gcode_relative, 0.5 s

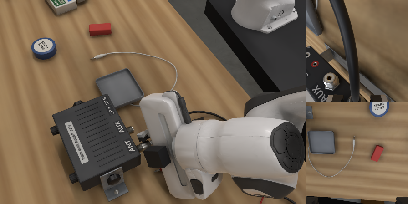R 608 -321 288, 9 9 -99, 9 -99 -9, 80. L 600 29 56, 51 -57 -65, -6 73 -68, 27. Camera 715 293 619, -24 -52 -82, -92 38 3

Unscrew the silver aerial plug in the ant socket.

T1 G91 G1 X0.1 Y0.0 Z0.0
T2 G91 G1 X0.4 Y-0.7 Z0.1 A20.9 B2.0 C0.4 S27.1
